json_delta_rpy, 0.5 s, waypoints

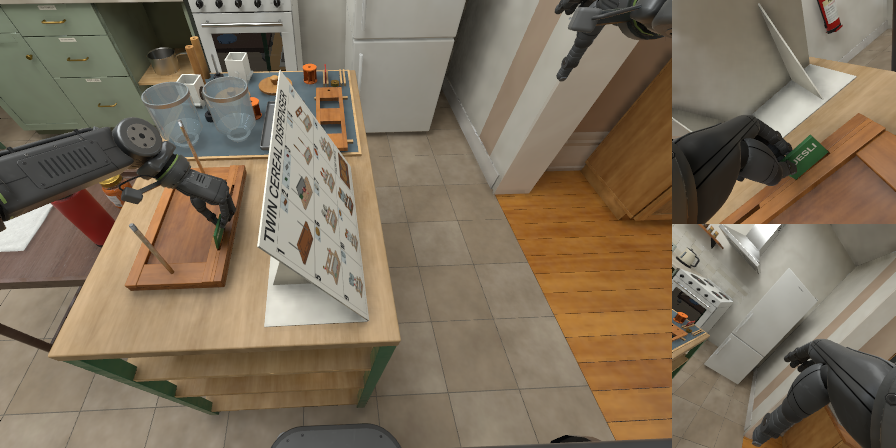R 571 -329 384, 49 -9 -87, 85 -15 50, 81, tips 13 -10 103, 18 89 104, 3 90 105, -11 90 102, -24 88 86. L 527 222 65, -8 0 -100, 2 100 0, 0, tips 13 -33 104, 20 -44 105, 5 -44 105, -8 -36 47, -18 -36 43. Base. Head -2 52. Camera 129 -3 561, 61 -2 -79, -4 -100 0

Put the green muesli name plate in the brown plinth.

{"right": {"position": {"x": 0.1, "y": -0.3, "z": -0.1}, "rotation": {"roll": -0.1, "pitch": 0.0, "yaw": 0.0}}, "left": {"position": {"x": 0.1, "y": 3.0, "z": -7.8}, "rotation": {"roll": -6.9, "pitch": -2.3, "yaw": 0.6}, "thumb": {"thumb_x": 4.3, "thumb_y": -33.0, "thumb_z": -19.0}, "index": {"index_x": -4.4, "index_y": 15.6, "index_z": -8.3}, "middle": {"middle_x": -1.8, "middle_y": 17.4, "middle_z": -11.5}, "ring": {"ring_x": -0.1, "ring_y": 0.3, "ring_z": 0.2}, "little": {"little_x": 0.2, "little_y": 0.0, "little_z": -0.1}}}
